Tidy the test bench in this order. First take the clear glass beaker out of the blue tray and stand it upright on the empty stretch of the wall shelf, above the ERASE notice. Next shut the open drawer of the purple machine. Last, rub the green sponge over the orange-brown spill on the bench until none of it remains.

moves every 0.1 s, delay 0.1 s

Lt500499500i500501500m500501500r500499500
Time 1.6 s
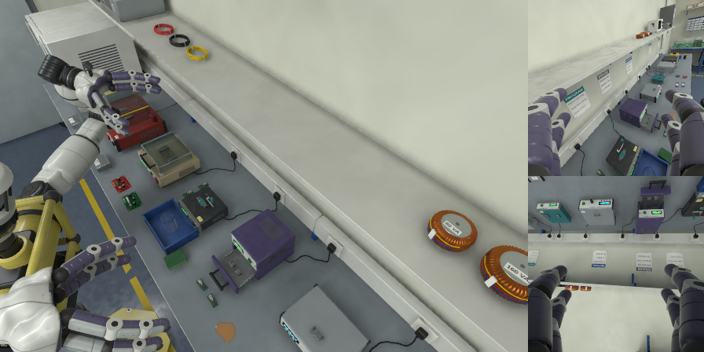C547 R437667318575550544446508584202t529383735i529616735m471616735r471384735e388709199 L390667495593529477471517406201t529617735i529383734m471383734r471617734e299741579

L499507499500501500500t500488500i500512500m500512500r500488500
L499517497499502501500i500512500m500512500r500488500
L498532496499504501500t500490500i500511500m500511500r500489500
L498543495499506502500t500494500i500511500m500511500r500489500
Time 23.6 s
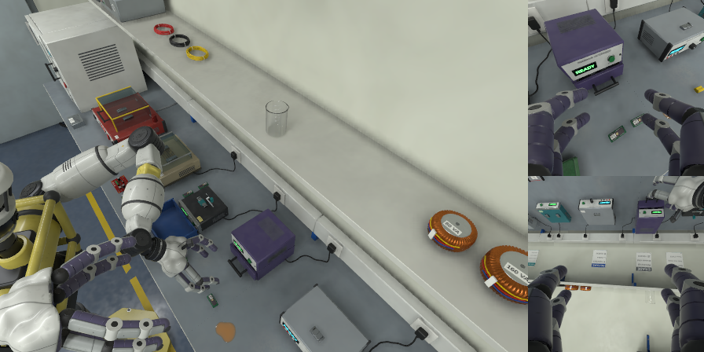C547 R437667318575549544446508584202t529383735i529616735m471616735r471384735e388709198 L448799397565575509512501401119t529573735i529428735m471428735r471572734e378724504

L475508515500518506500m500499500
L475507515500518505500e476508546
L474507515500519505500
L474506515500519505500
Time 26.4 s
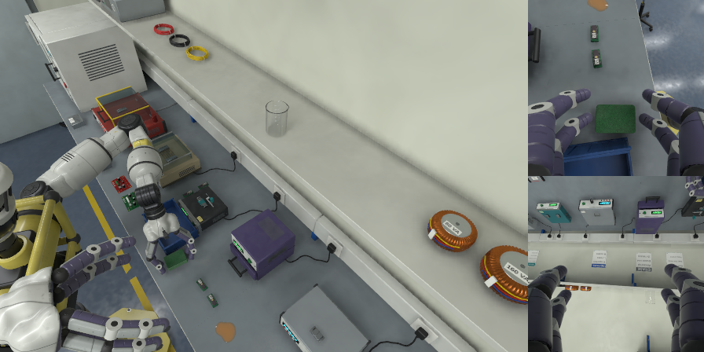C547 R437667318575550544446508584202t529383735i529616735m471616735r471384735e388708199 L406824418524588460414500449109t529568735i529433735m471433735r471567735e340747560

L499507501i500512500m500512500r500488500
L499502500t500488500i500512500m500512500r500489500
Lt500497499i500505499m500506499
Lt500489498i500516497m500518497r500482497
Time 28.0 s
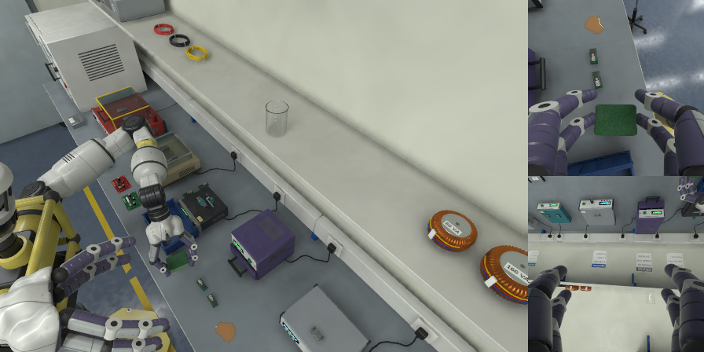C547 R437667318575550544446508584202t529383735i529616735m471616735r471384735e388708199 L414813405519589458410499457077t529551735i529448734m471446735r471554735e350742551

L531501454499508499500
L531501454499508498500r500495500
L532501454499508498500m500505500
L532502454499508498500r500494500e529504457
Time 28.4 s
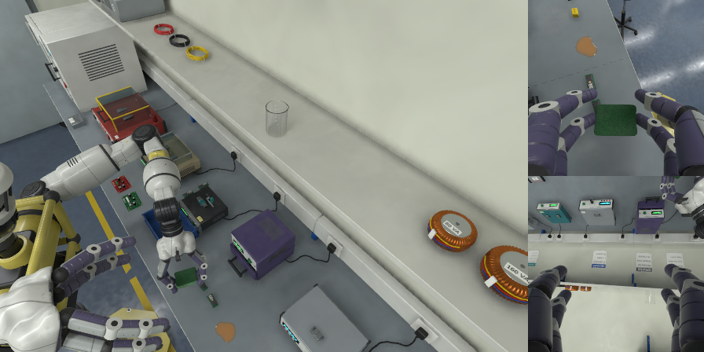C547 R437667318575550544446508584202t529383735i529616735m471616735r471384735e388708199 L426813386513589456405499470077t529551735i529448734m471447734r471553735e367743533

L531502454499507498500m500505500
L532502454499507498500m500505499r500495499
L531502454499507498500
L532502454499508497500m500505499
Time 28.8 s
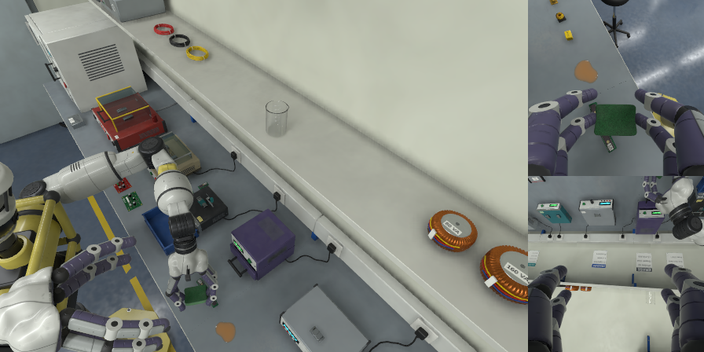C547 R437667318575550544446508584202t529383735i529616735m471616735r471384735e388708199 L439813367506589455402498482077t529551735i529448734m471448735r471552735e379745513

L531502454499507497500
L531503454499507497500
L527510460499506497500
L523517467499504497500
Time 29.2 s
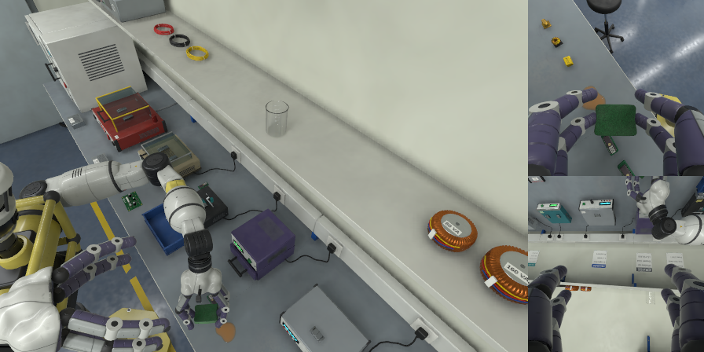C547 R437667318575550544446508584202t529383735i529616735m471616735r471384735e388708199 L451814348500589454400497494077t529551735i529448734m471448734r471552735e388750490

L516524479499502497500e505510478
L509527488e502512492
L505526496e501512500
L502523499
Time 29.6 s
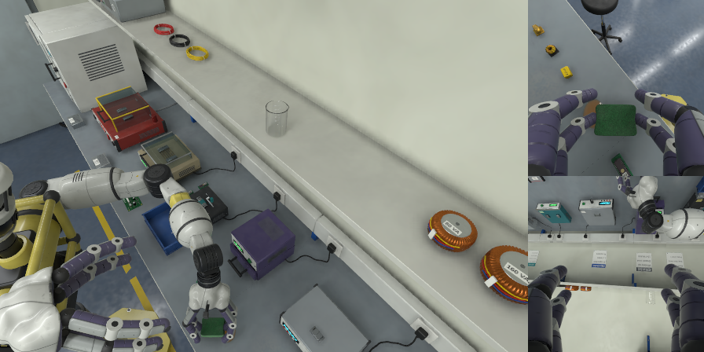C547 R437667318575550544446508584202t529383735i529616735m471616735r471384735e388708199 L456824340499589454400498499077t529551735i529448734m471448734r471552735e391755477

L501515501
hold
Lm500504500
hold
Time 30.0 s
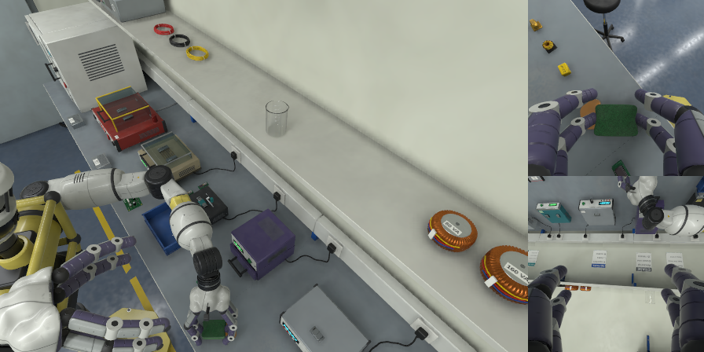C547 R437667318575550544446508584202t529383735i529616735m471616735r471384735e388709199 L457828340501588453400500498078t529551735i529448734m471448734r471552734e391758478

L502502502
L511502511500501500500
L524503519
L542503517
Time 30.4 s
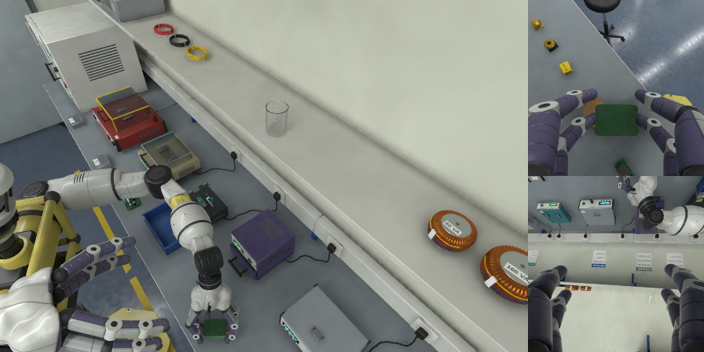C547 R437667318575550544446508584202t529383735i529616735m471616735r471384735e388709199 L459828342501589453400500498078t529551735i529448734m471449734r471553734e391758478

L552503507
L548503491m500501500
L534503480m500499501r500494499
L509503473
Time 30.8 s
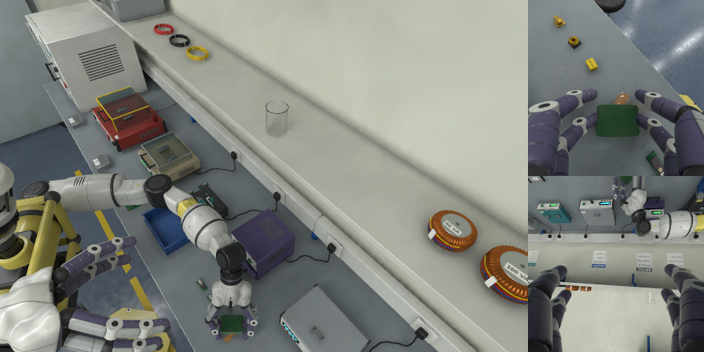C547 R437667318575550544446508584202t529383735i529616735m471616735r471384735e388709199 L477828344498588452400497500078t529551735i529448734m471453733r471553734e392761467

L485503474m500497501r500493499
L461504482m500498501
L449503493m500501501r500495500
L451503509m500505501e496498548
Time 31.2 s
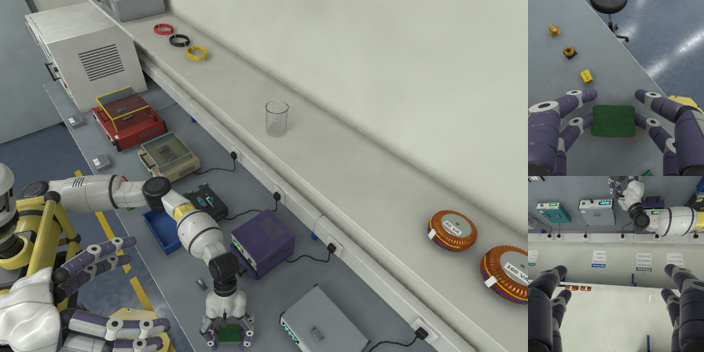C547 R437667318575550544446508584202t529383735i529616735m471616735r471384735e388709199 L470828335502589454400501498078t529551735i529448734m471442735r471549734e393759462

L465502520m500508500r500499500e495498542
L492502527m500510499e497505526
L516503526m500510499r500500501e498510510
L541503518m500509499r500501501
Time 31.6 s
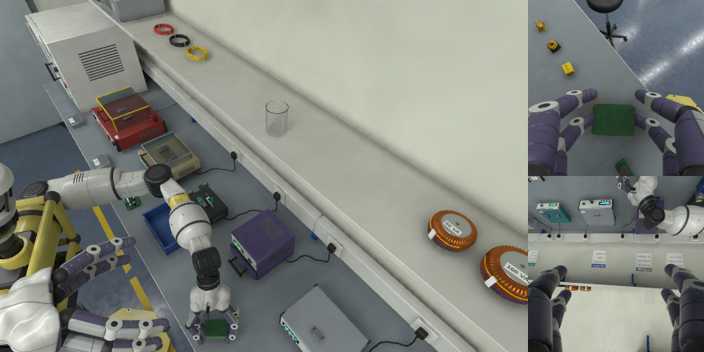C547 R437667318575549544446508584202t529383735i529616735m471616735r471384735e388709199 L459828342503589454400502497078t529552735i529448734m471445735r471550734e391757479

L551504506m500507499r500499500
L549504492m500505499r500495500
L534503480
L508502474m500502499r500493499
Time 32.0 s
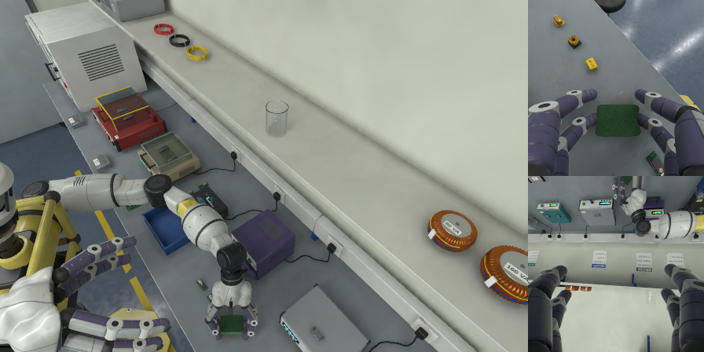C547 R437667318575550544446508584202t529383735i529616735m471616735r471384735e388708199 L477828344497588452400497500078t529552735i529448734m471451734r471556735e393760467

L485502473r500492499
L462502482m500501500r500492499
L448503493m500502500
L452502509m500504500
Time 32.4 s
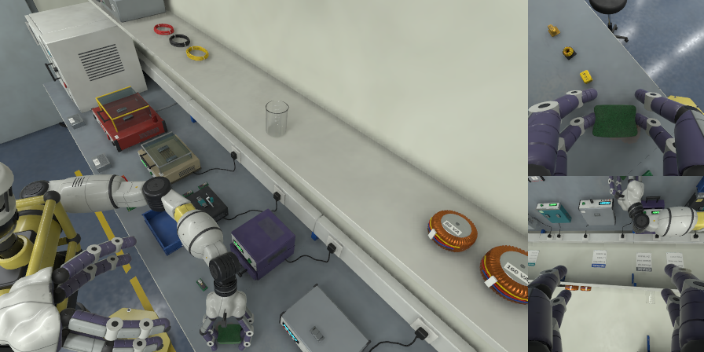C547 R437667318575550544446508584202t529383735i529616735m471616735r471384735e388709199 L469828335501589454400501498078t529552735i529448734m471446734r471551735e393759462

L464502519m500506500
L481501516
L492502508m500507500r500499500
Lr500501500
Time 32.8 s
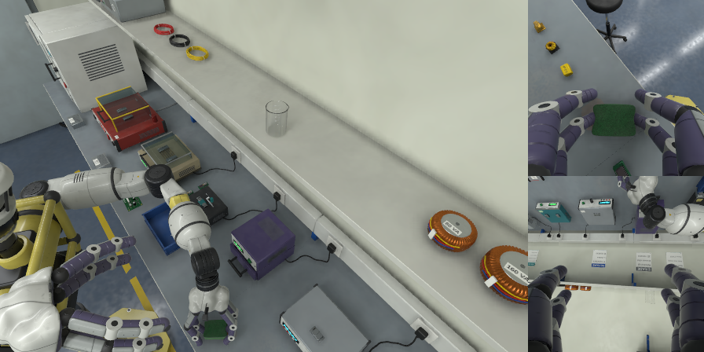C547 R437667318575550544446508584202t529383735i529616735m471616735r471384735e388709198 L457828340503588453400502497078t529552735i529448734m471446735r471548734e391757479

Lm500507499
Lm500508499r500502500
hold
Lr500500501
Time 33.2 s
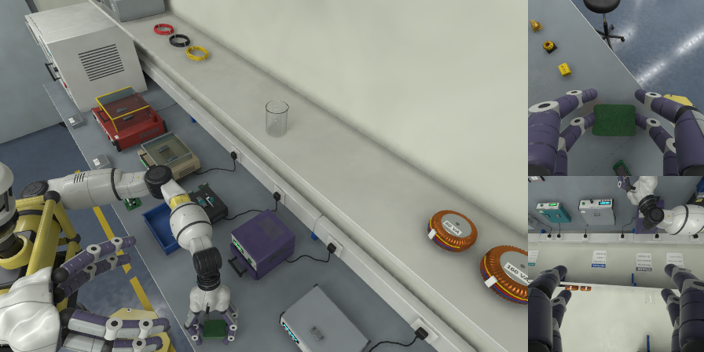C547 R437667318575550544446508584202t529383735i529616735m471616735r471384735e388709199 L457828340501588453400501498078t529552735i529448734m471447735r471551734e391758478

L499503500m500508499r500500501
L508503508
L520504517
L538505518
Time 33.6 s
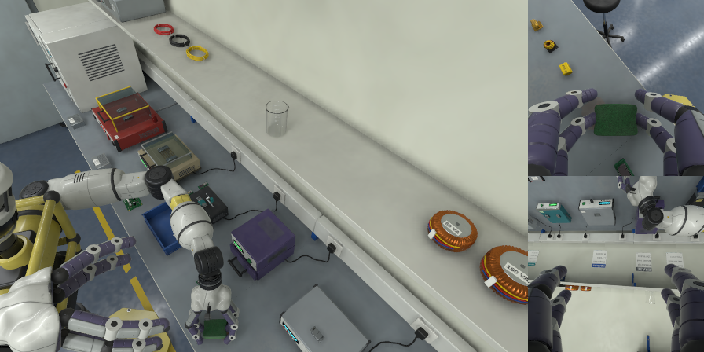C547 R437667318575550544446508584202t529383735i529616735m471616735r471384735e388709199 L459828342501589453400500499078t529552735i529448734m471450734r471554735e391758478

L552505511
L550505495m500502500r500492499
L538504482m500499501r500491499
L513504474m500495502r500490499
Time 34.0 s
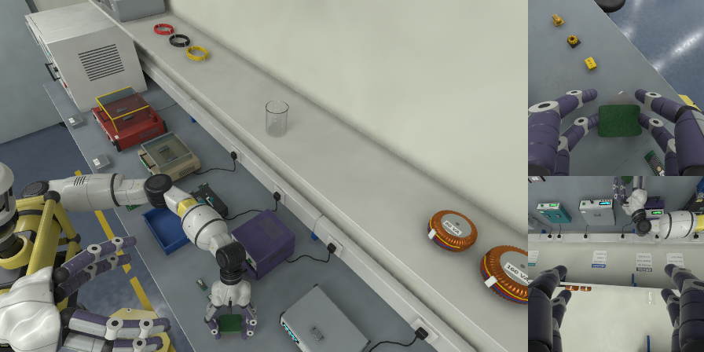C547 R437667318575550544446508584202t529383735i529616735m471616735r471384735e388708199 L476828344497588453400497500078t529552735i529448734m471457732r471557735e392761467

L490504472m500493502r500489499e499496493
L466504479m500494502e499495522
L450504490m500497502r500492499e498497540
L450504506e497500546
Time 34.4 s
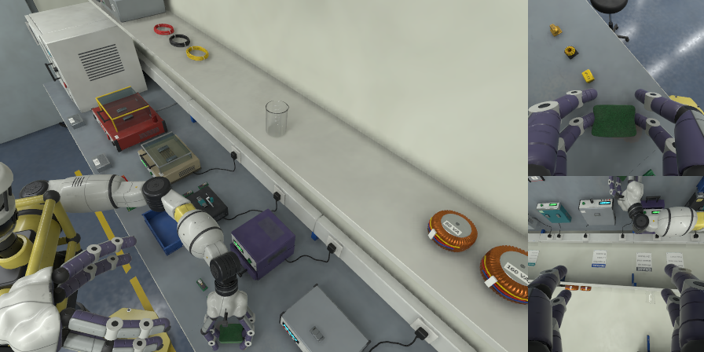C547 R437667318575550544446508584202t529383735i529616735m471616735r471384735e388708199 L471828335502589455400501498078t529552735i529448734m471443735r471549734e393759461

R500500501 L460504518m500507500r500498499e495501544
L486503526m500510500e496507531
Re499498500 L511503527m500510499r500501500e498510514
L537503520m500511499r500503502
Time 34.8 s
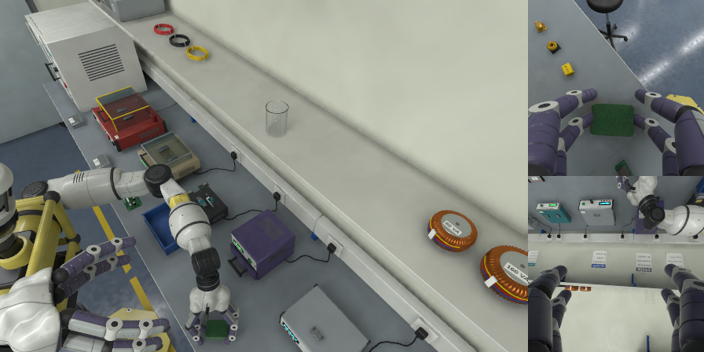C547 R437667318575549544446508584202t529383735i529616735m471616735r471384735e388709199 L459828342504589454400503497078t529552735i529448734m471444736r471548733e391757478

L550505509m500509499r500500501
L550505494m500507499r500497501
L538505482
L513504475m500499500r500493499
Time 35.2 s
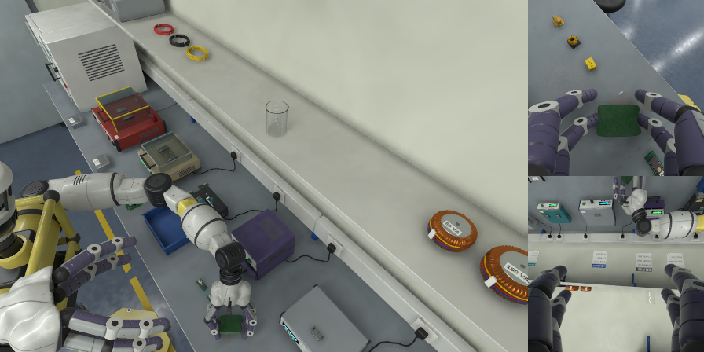C547 R437667318575550544446508584202t529383735i529616735m471616735r471384735e387708198 L476828344498588452400497500078t529552735i529448734m471456733r471556735e392760468

R500500499 L489505473m500496501r500492499
L466504480m500495501r500491499
L450504490m500498501r500493499
L450504505m500503501r500495499
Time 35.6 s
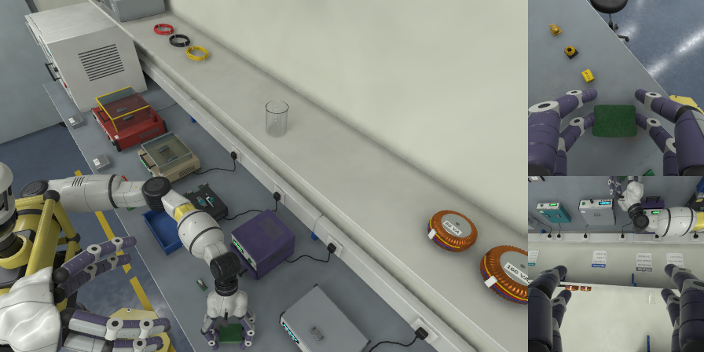C547 R437667318575550544446508584202t529383735i529616735m471616735r471384735e387708198 L471828336502589455400501498078t529552735i529448734m471445734r471550735e393759461

L459503517
L477503518m500508500r500499500
Lm500510499
Lm500510499r500502501
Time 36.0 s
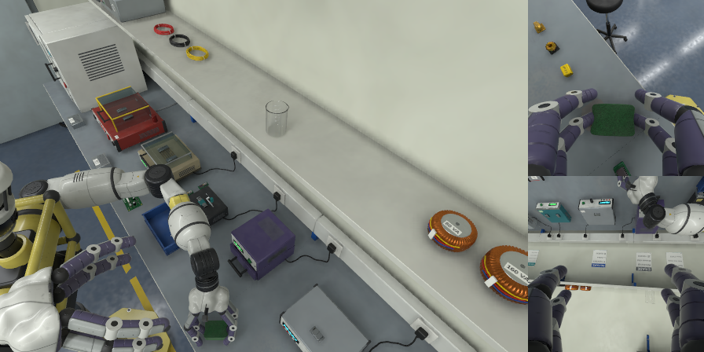C547 R437667318575550544446508584202t529383735i529616735m471616735r471384735e387708198 L457828340504588453400503497078t529552735i529448734m471444735r471547734e391757478

hold
L498503500m500510499r500503501
L498496500
L498485500m500511499r500503501
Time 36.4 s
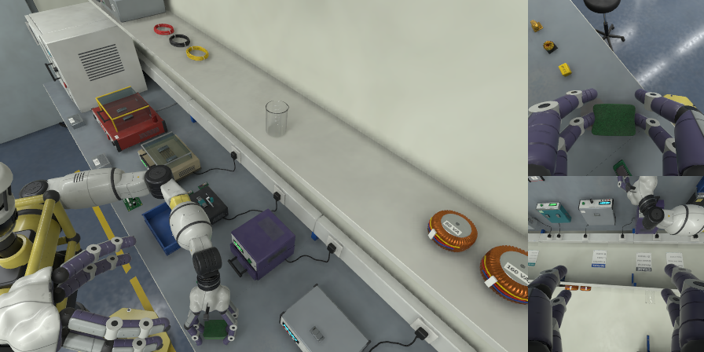C547 R437667318575550544446508584202t529383735i529616735m471616735r471384735e387708198 L457828340501589454400501498078t529552735i529448734m471446735r471550734e391758478

L495471506499498501500e498482509
L490462515500497500500
L482469529500495500500m500505499r500496499
L474481540500493501500m500504499r500495499
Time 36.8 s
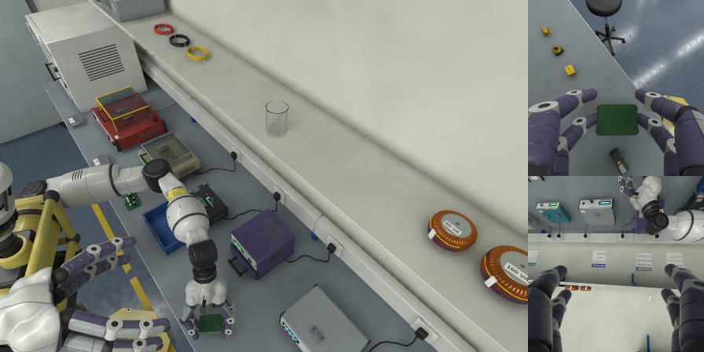C547 R437667318575550544446508584202t529383735i529616735m471616735r471384735e387708198 L454817344503588453400501495078t529552735i529448734m471451735r471556736e390752482

L470494546500492501500m500503499r500494499
L469498547499492502500m500502499r500494499
L468500548500492502500m500502499r500493498e477493555
L469500549500492503500m500502499e475493552
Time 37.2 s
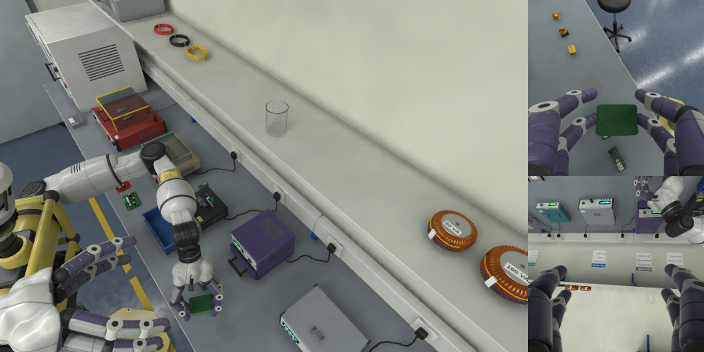C547 R437667318575549544446508584202t529383735i529616735m471616735r471384735e387708198 L442814362510588453402502482078t529552735i529448734m471450734r471554735e383746504

L469500548501493503500m500502499r500493499e474493548
L469500548501493503500m500502499e472494547
L469500547501492503500e470493545
L469500547501492503500
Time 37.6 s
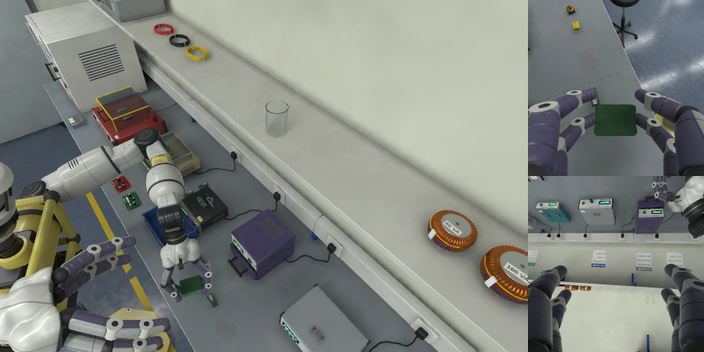C547 R437667318575549544446508584202t529383735i529616735m471616735r471384735e387708198 L429813382516588455405502470078t529552735i529448734m471448734r471551734e371743526

L469501547501492502500
L469502547501492502500m500504500
L469502546501492503500e463496538
L470503546501492503500r500496500
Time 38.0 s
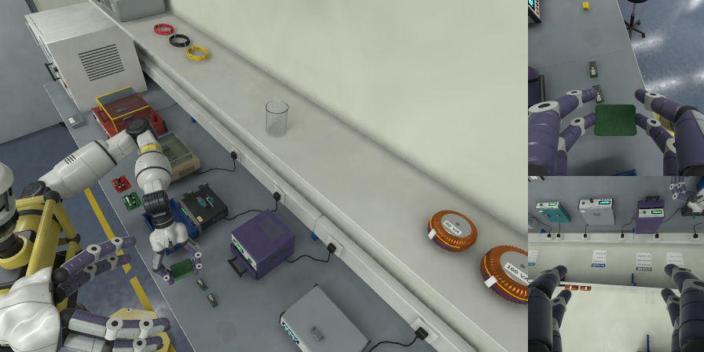C547 R437667318575549544446508584202t529383735i529616735m471616735r471384735e387709198 L417813401522587456409501458078t529552735i529448734m471447734r471551734e357742545

L476508538502494502500
L481516530502496502500
L487523519502497503500m500505500
L493525511501498502500
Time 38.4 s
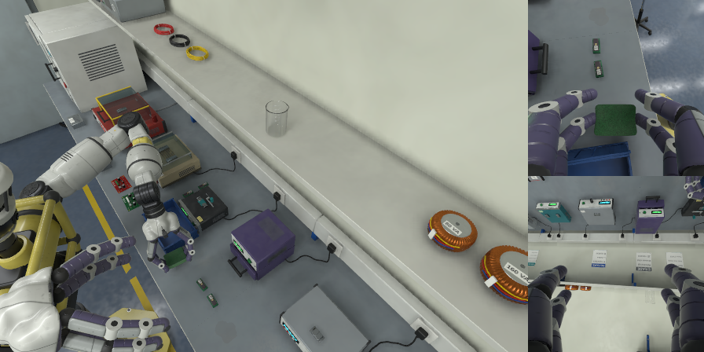C547 R437667318575550544446508584202t529383735i529616735m471616735r471384735e387708198 L407817415525588459413501450078t529552735i529448734m471447735r471552735e342743558

L497525505
L499523503r500496499e501507500
L500514501m500505499
hold
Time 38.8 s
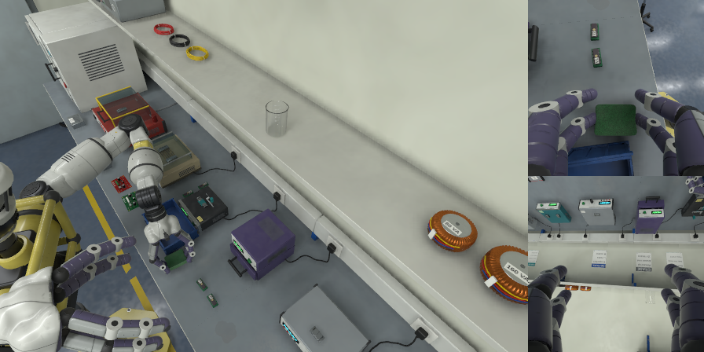C547 R437667318575550544446508584202t529383735i529616735m471616735r471384735e387708198 L406827417524588459414500449078t529552735i529448734m471448735r471551735e340748560

L499500500
hold
Lr500497500
Lt500504500i500497500m500501499r500500499
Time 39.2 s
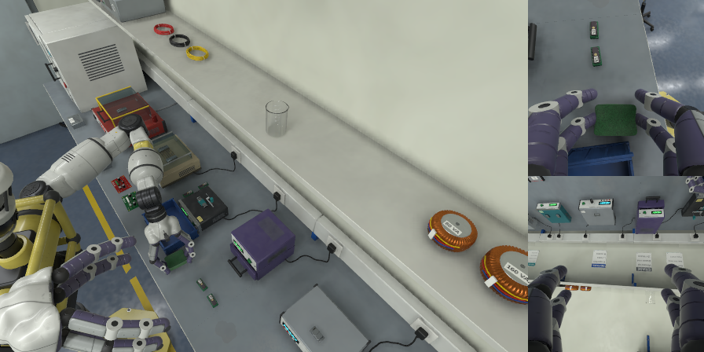C547 R437667318575550544446508584202t529383735i529616735m471616735r471384735e387708198 L406828417524588460414500449078t529552735i529448734m471448735r471551734e340748560

Lt500515500i500485500m500487499r500514500
L500499500t500519500i500481500m500479499r500522500
Lt500515500i500484500m500479499r500522499
L500499500m500489500r500511500
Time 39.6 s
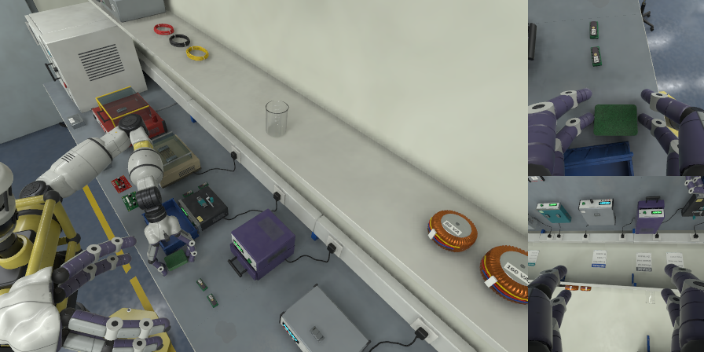C547 R437667318575550544446508584202t529383735i529616735m471616735r471384735e387708198 L406827417524588460414500449109t529568735i529433735m471433734r471568735e340748560

L500492500m500498501r500501500
L500481501
L498468505r500497500
L494459510m500501500
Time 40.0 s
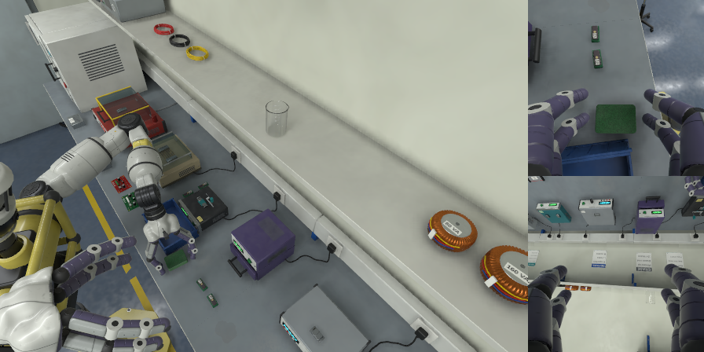C547 R437667318575550544446508584202t529383735i529616735m471616735r471384735e387708198 L406822418524588460414500449117t529572735i529428735m471427735r471573734e340746560

L489455519e477478511
L484456527
L482461531
L483466529
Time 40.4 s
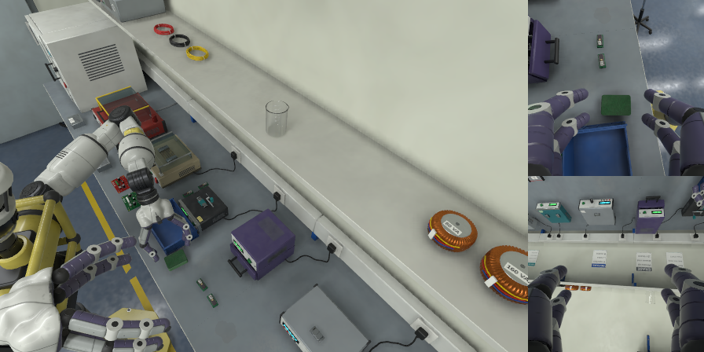C547 R437667318575549544446508584202t529383735i529616735m471616735r471384735e387708198 L401804426525588460414501449118t529572735i529428735m471428735r471572734e330739565

L486473524
L490481517
L494490510
hold
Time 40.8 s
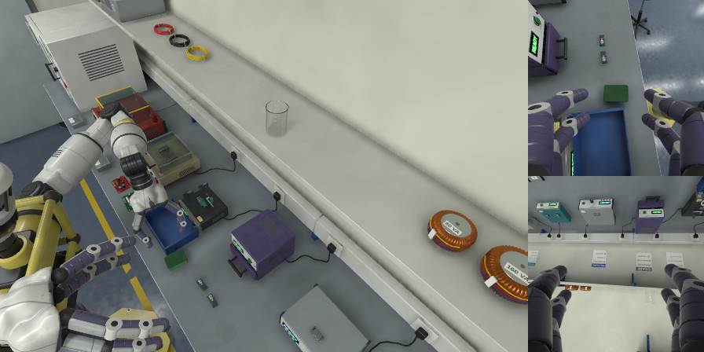C547 R437667318575550544446508584202t529383735i529616735m471616735r471384735e387708198 L395794435525588459414501449118t529572735i529428735m471428735r471572734e318737571

hold
hold
hold
R500500500
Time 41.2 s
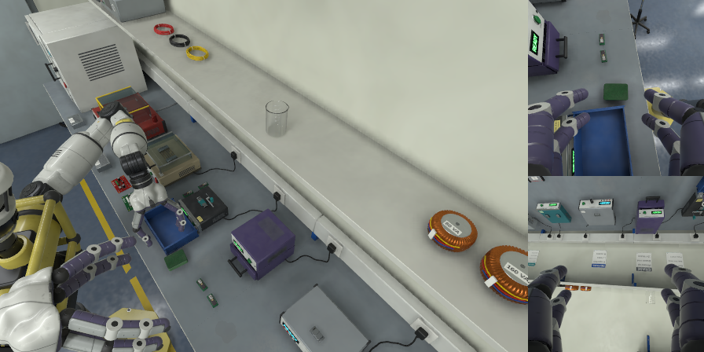C547 R437667318575550544446508584202t529383735i529616735m471616735r471384735e387708198 L395794436524588460414500449118t529572735i529428735m471428735r471572734e318737572

hold
hold
hold
hold
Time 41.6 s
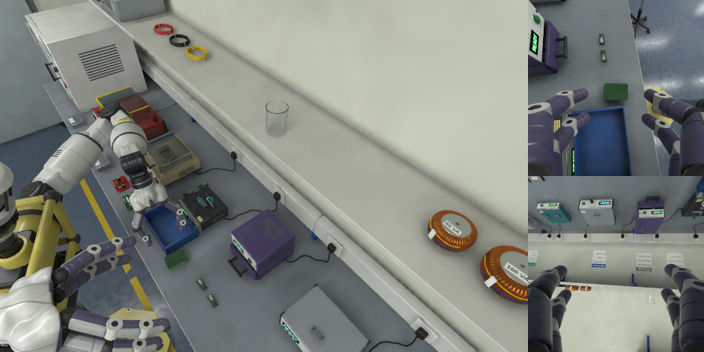C547 R437667318575550544446508584202t529383735i529616735m471616735r471384735e387708198 L395794436524588460414500449118t529572735i529428735m471428735r471572734e318737572

hold
hold
hold
hold
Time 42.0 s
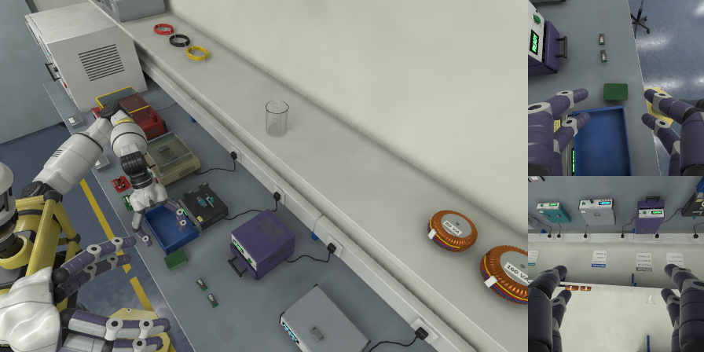C547 R437667318575550544446508584202t529383735i529616735m471616735r471384735e387708198 L395794436524588460414500449118t529572735i529428735m471428735r471572734e318737572

hold
hold
hold
hold
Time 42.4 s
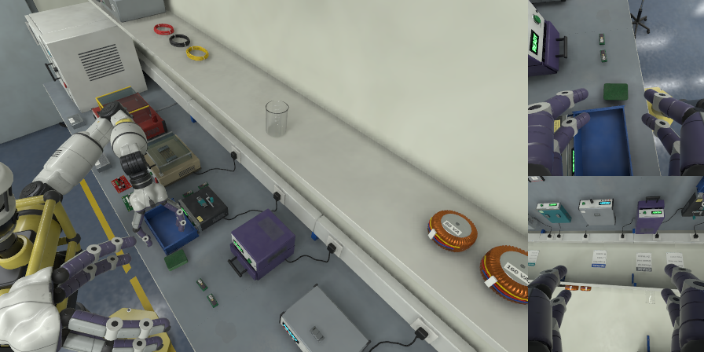C547 R437667318575550544446508584202t529383735i529616735m471616735r471384735e387708198 L395794436524588460414500449118t529572735i529428735m471428735r471572734e318737572

done
